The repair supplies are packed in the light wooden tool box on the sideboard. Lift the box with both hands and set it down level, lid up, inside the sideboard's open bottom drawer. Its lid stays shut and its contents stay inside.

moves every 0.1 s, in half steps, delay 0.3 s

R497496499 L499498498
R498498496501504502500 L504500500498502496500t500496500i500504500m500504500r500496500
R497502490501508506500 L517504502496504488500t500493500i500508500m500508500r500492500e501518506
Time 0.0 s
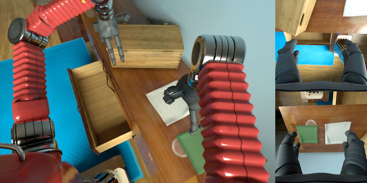C559 R539611305500600500455500589126t518426647i518574647m482574647r482426647e528567225 L474614375500600500545500411126t518574647i518426647m482426647r482574647e401592367

R498506483503514510500 L532510506491504480500t500490500i500510500m500510500r500490500e503530510
R495510478504522516500 L547518507487506471500t500489500i500510500m500510500r500490500e501536511
R495512473503526519500 L555518505486508465500t500491500i500510500m500510500r500490500
R495512473503526519500 L556516504488508464500t500493500i500511500m500511500r500489500
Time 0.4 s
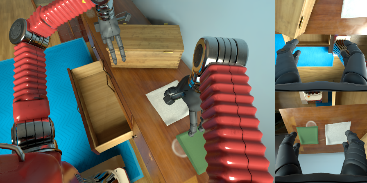C559 R539612304497600500459498591126t518426647i518574647m482574647r482426647e529567224 L476615376505600498543496410121t518569647i518432647m482432647r482568647e401593368

R496512471505526518500 L556514502488506464500t500495500i500511500m500511500r500489500
R497512472505524518500 L557514501488504464500t500495500i500511500m500511500r500489500
R497512472503524519500e527504456 L558512499488502464500t500494500i500511500m500511500r500489500
R494512472503526519500e529508453 L559510496487502462500t500493500i500511500m500511500r500489500
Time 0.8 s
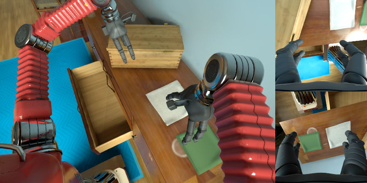C559 R538615299485599505477492597126t518426647i518574647m482574647r482426647e535568217 L489619377528595488535478409097t518557647i518444647m482444647r482556647e401600370

R494512472505526518500e536520449 L560508493487502462500t500492500i500512500m500512500r500488500
R496512471506526520500e538526448 L561506491487500462500t500491500i500512500m500512500r500488500
R497514472504526520500 L563506491488498461500t500491500i500512500m500512500r500488500
R494512472503526519500 L562502490488498461500t500491500i500512500m500512500r500488500
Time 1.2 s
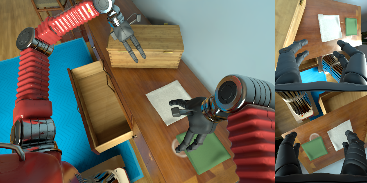C559 R537618293474596511496487599126t518426647i518574647m482574647r482426647e541569207 L502622376551583479526462411077t518550647i518457647m482457647r482543647e399604370

R494514472503526519500e532532449 L561500486488496461500t500491500i500505500m500505500r500495500
R496514471505526518500e533536446 L562498485488494461500t500491500i500505500m500505500r500495500
R497514472505526518500 L563498482489492463500t500490500
R494510472505526518500 L562496481488490464500t500497499i500506499m500506499r500494499
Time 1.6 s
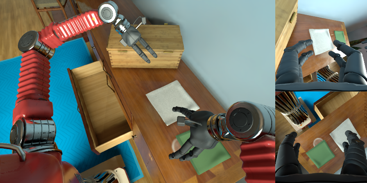C559 R536621288464591520517485597126t518426647i518574647m482574647r482426647e548573196 L516622375571565473514449415053t518539647i518471647m482471647r482529647e398608371

R492512472503524519500 L559494480488490464500t500489497i500518495m500518495r500482495
R496514471504524520500 L563494478488488464500t500498500i500500499m500500499r500500499
R497514472506526520500 L563492478489486463500t500497500i500502500m500502500r500498500
R494514472505526518500 L562490476488484465500t500501501i500491502m500491502r500509502
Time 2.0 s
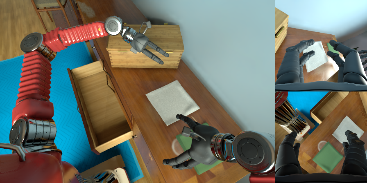C559 R535624282458585530537486592126t518426647i518574647m482574647r482426647e553579184 L530622372587542473505440420039t518530646i518475646m482475646r482525646e399611371

R491512471503524519500e509530445 L559488475488484465500
R494512472503526519500e509538441 L559488475487482466500i500495501m500495501r500505501
R497514472505526518500e504532444 L558490476489478470500
R494514472505524518500 L555486475489478470500e553528506
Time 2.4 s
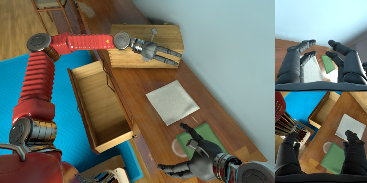C559 R534627277453578541555489583126t518426647i518574647m482574647r482426647e556584172 L543619367596517480496433426033t518526646i518478646m482478646r482522646e404612372

R492510472504522516500 L555484475487476471500e564532505
R495510478503520514500 L554488478485474472500
R496508484502516512500 L552486479486474473500
R495506487502512508500 L549488481485472476500
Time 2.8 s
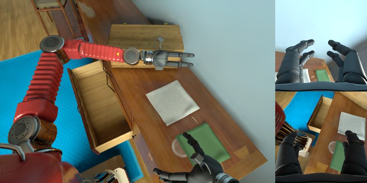C559 R533630272452570552570495571126t518426647i518574647m482574647r482426647e557590161 L556617363600494494492429431036t518526646i518474647m482474647r482526647e413616374

R495502491500506504500 L546488485483470477500
L541490487484470479500
L540492490483470482500
R499496498500500500500 L536492492484468483500
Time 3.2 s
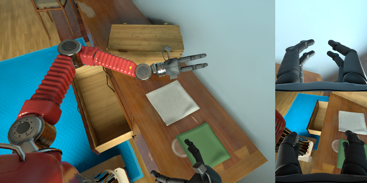C559 R532632269453566558577499563126t518426647i518574647m482574647r482426647e556593153 L567615360596478514491423437036t518526646i518474647m482474647r482526647e429621374

R497496499 L532494497483468484500
L529498498482468487500
L525500505480468488500
L522504507479466491500e573510463
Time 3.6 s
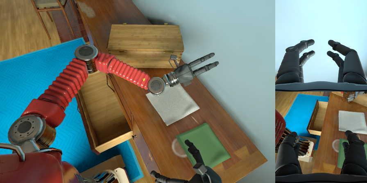C559 R532632268452566558578500563126t518426647i518574647m482574647r482426647e556593152 L575613359587469537494417444036t518526646i518474647m482474647r482526647e446625370

L517506511480466492500
L513508516480466492500
L509512522478468493500
L506516524478468496500
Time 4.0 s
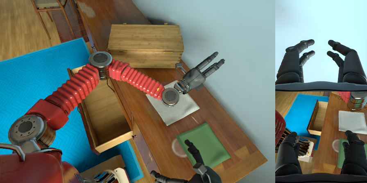C559 R532632269452566558578500563126t518426647i518574647m482574647r482426647e556593152 L580614361573469561499410456036t518526646i518474647m482474647r482526647e461628364

L504518529478468496500
L501520531478468496500
L496524536478470498500
L494528540477470499500
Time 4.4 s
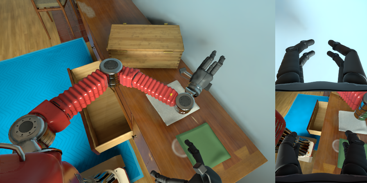C559 R532632269452566558578500563126t518426647i518574647m482574647r482426647e556593152 L581618367556478580504404471036t518526646i518474647m482474647r482526647e473631356

L490532546477468499500
L488534549477468499500
L486534550477470499500
L483538554475470500500
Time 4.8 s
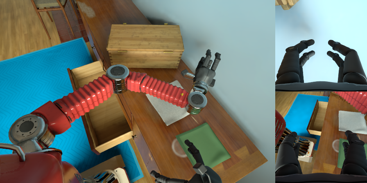C559 R532632269452566558578500563126t518426647i518574647m482574647r482426647e556593152 L580625375536491593506401488036t518526646i518474647m482474647r482526647e481633350

L481540558475470500500
L480542560477472499500
L479542559478472498500
L480538551481476499500
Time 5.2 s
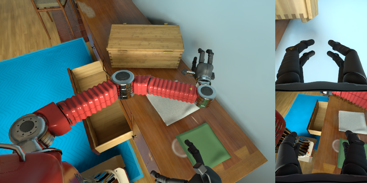C559 R532632269452566558578500563126t518426647i518574647m482574647r482426647e556593152 L577633387515507599507400506036t518526646i518474647m482474647r482526647e487634343

L483530541484482499500
L489520531488488499500
L491510518493492499500
hold
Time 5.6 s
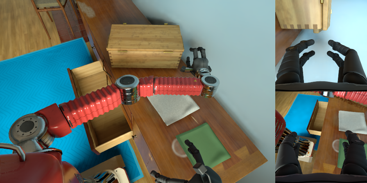C559 R532632269452566558578500563126t518426647i518574647m482574647r482426647e556593152 L572643398496522598503402522036t518526646i518474647m482474647r482526647e492633337

hold
L498496501
hold
hold
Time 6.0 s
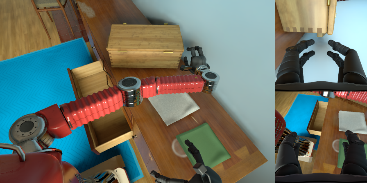C559 R532632269452566558578500563126t518426647i518574647m482574647r482426647e556593152 L571646402492526596502404526036t518526646i518474647m482474647r482526647e494632333

R496494497
hold
hold
hold
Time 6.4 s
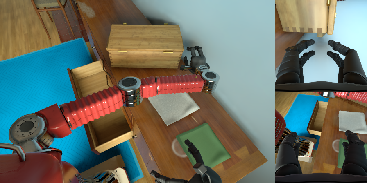C559 R532632269452566558578500563126t518426647i518574647m482574647r482426647e556593152 L571646402492526596502404526036t518526646i518474647m482474647r482526647e494632333

L496500509
L492504523
L488510538
L487512548
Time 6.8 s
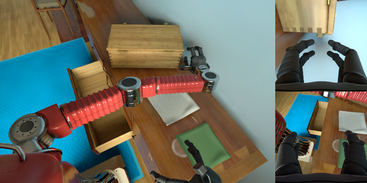C559 R532632268452566558578500563126t518426647i518574647m482574647r482426647e555593152 L571646402492526596502404526036t518526646i518474647m482474647r482526647e494632333

L487512548
L488508541
L490504528
L492502520
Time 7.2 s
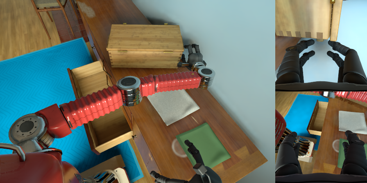C559 R532632268452566558578500563126t518426647i518574647m482574647r482426647e555593152 L569648410492526596502404526036t518526646i518474647m482474647r482526647e494632334

hold
hold
hold
hold
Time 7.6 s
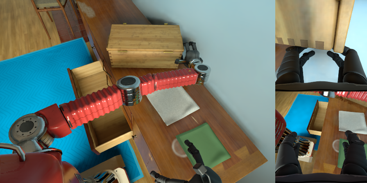C559 R532632268452566558578500563126t518426647i518574647m482574647r482426647e555593152 L567650416492526596502404526036t518526646i518474647m482474647r482526647e493632335

hold
Lt500500501
L497496499
L497494499
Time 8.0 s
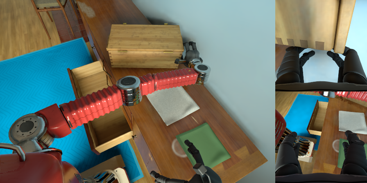C559 R532632268452566558578500563126t518426647i518574647m482574647r482426647e555593152 L567650416492526596502404526036t518526646i518474647m482474647r482526647e494632334

hold
hold
hold
Lt500496500i500503500m500503500r500497500
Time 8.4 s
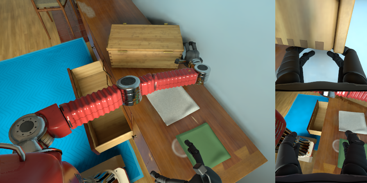C559 R532632268452566558578500563126t518426647i518574647m482574647r482426647e555593152 L567650416492526596502404526036t518526647i518474647m482474647r482526647e493632335

Lt500494500i500505500m500505500r500495500
Lt500494500i500505500m500505500r500495500
L497496499t500494500i500505500m500505500r500495500
Lt500494500i500505500m500505500r500495500
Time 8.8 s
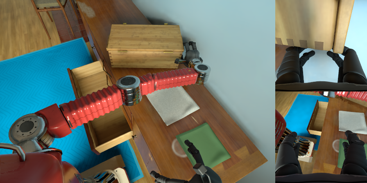C559 R532632268452566558578500563126t518426647i518574647m482574647r482426647e555593152 L567650416492526596502404526033t518524647i518475647m482475647r482525647e493632335

Lt500494499i500505500m500505500r500495500
Lt500498499i500501500m500505500r500495500
Lm500505500r500495500
Lm500505500r500495500
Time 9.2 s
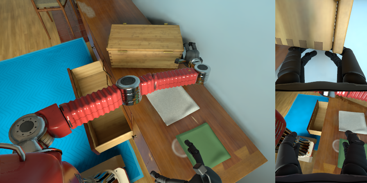C559 R532632268452566558578500563126t518426647i518574647m482574647r482426647e555593152 L567650416492526596502404526022t518517647i518480647m482481647r482519647e493632335

Lm500505500r500495500
Lt500499500m500505500r500495500
Lm500505500r500495500
Lm500505500r500495500
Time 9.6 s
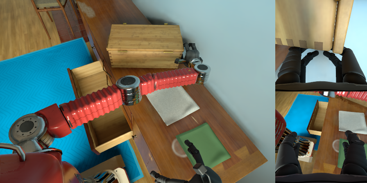C559 R532632268452566558578500563126t518426647i518574647m482574647r482426647e555593152 L567650416492526596502404526022t518518647i518480647m482487647r482513647e493632335

Lm500505500r500495500
Lt500494498i500507498m500506497r500494497
Lt500484493i500522491m500519489r500481489
Lt500475487i500534482m500530479r500470479
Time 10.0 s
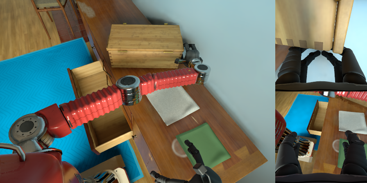C559 R532632268452566558578500563126t518426647i518574647m482574647r482426647e555593152 L567650416492526596502404526022t518518647i518480647m482492647r482508647e493632335

Lt500473485i500538478m500533476r500467476
Li500537479m500532477r500468477
Lt500474487m500532478r500468478
hold
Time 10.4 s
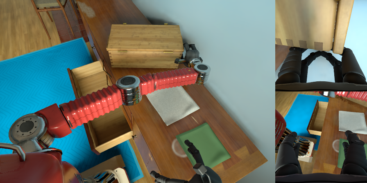C559 R532632268452566558578500563126t518426647i518574647m482574647r482426647e555593152 L567650416492526596502403526017t518515646i518482646m482495645r482505645e493632335

hold
L498488496
L498480496
L497476495
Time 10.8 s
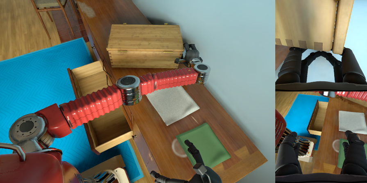C559 R532632268452566558578500563126t518426647i518574647m482574647r482426647e555593152 L567650416492526596502403526017t518515646i518482646m482495645r482505645e493632335

L494474494t500477488
L493476490502502499500
L492480489502504499500t500483490i500542477
L487484484
